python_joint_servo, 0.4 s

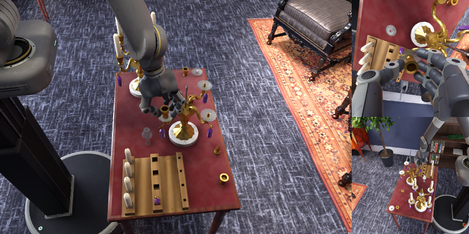R joints 1 29 -21 127 34 28 -79, 495 -133 254, 15 5 -99, 95 26 16, 24, tips 0 -23 175, 30 20 177, 0 24 178, -30 19 177. Torso joints 974. Base. Camera 421 -699 917, 12 62 -78, 98 -17 2
arm.servo_j([0.021, 0.499, -0.374, 2.215, 0.587, 0.490, -1.384])
arm.gripper.move(0.024)
arm.move_thumb(0.000, -0.023, 0.175)
arm.move_index(0.030, 0.020, 0.177)
arm.move_middle(0.000, 0.024, 0.178)
arm.move_ring(-0.030, 0.019, 0.177)
torso.move(0.974)
base.move(0.000, 0.000, 0.000)

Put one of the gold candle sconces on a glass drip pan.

arm.gripper.move(0.032)
arm.move_thumb(0.000, -0.028, 0.175)
arm.move_index(0.030, 0.025, 0.177)
arm.move_middle(0.000, 0.029, 0.178)
arm.move_ring(-0.030, 0.024, 0.177)
